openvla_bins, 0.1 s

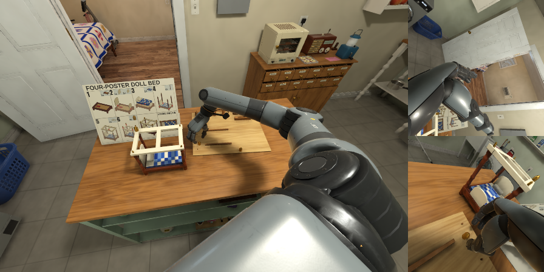R -27 11 783, 1 64 77, -83 43 -35, 32, tips 17 23 123, 26 71 125, 6 71 125, -13 41 67. L -335 -102 127, 25 -82 52, 88 -4 -47, 96, tips 17 13 122, 29 -106 123, 6 -107 125, -18 -107 121. Base. Head -33 50. Camera 661, 0 -65 -76

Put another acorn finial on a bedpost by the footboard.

128 131 130 128 128 128 63 128 130 128 128 126 128 128 126 128 128 128 128 128 128 128 128 128 128 255 128 128 128 128 128 128 128 128 128 128 128 128 128 128 128 128 128
